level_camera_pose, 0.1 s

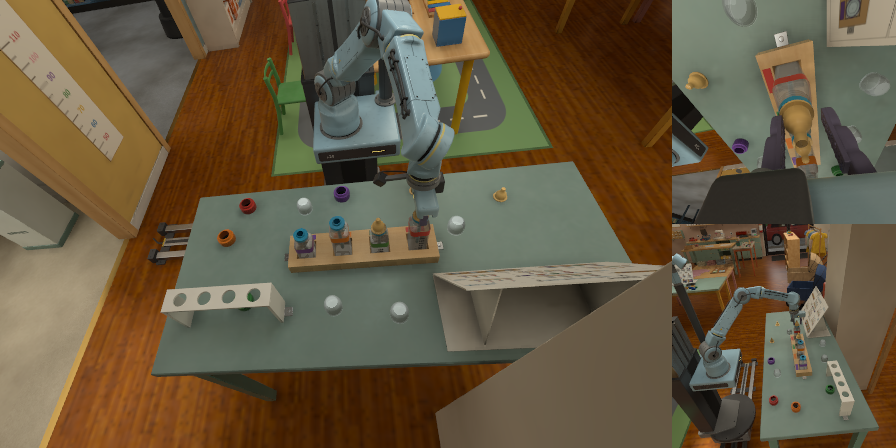R 115 632 461, 2 100 -3, 1 -3 -100, 38. Base. Camera 806, -11 82 56, 99 13 0
R529658365502600497501497400038 B500500500

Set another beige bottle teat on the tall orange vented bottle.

R529655366
